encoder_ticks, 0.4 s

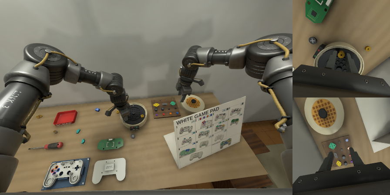R joints 100 21 -120 78 -66 12 55, 624 -248 156, 0 0 -100, -100 -5 0, 50. L joints 95 12 -128 95 -52 1 -68, 531 118 78, 0 0 -100, 87 50 0, 28. Torso joints 804. Base. Camera 155 -27 701, 65 0 -76, -1 -100 -2
3180,2283,685,2938,1294,2190,2674,50,3131,2184,591,3124,1459,2062,1271,28,804,0,0,2048

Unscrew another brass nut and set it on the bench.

3180,2283,685,2938,1293,2190,2674,50,3135,2181,579,3125,1473,2068,621,28,804,0,0,2048
